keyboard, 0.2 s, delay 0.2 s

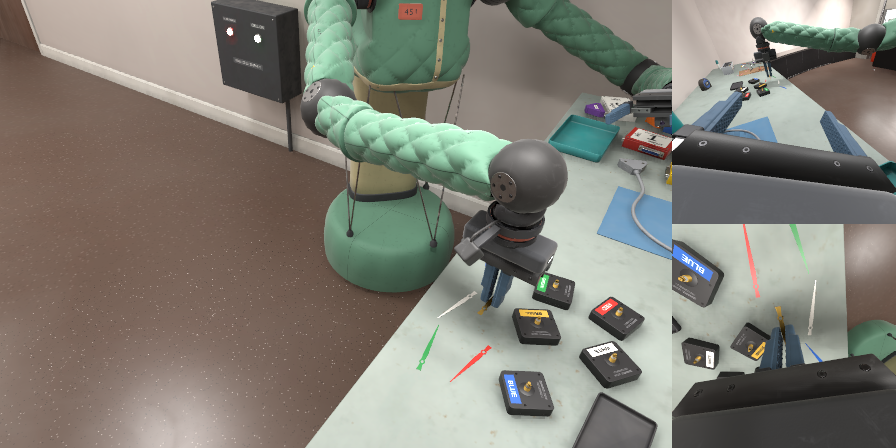R 231 517 489, 1 100 2, -75 0 66, 6. L 603 422 873, -81 7 -59, -53 36 77, 110. Camera 570, 0 62 79, 100 0 0

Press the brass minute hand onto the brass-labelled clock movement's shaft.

R> d18 r3 w3 e11 z2
